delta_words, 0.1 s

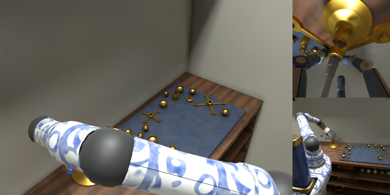R -240 683 637, 15 83 54, -94 -5 34, 49, tips 0 -37 150, 7 7 147, -44 25 147. Base. Camera 802, -2 60 80, 100 3 0

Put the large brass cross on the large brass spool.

R down 4 near 1 close 15t500510498i494487494m500500500 B500500500
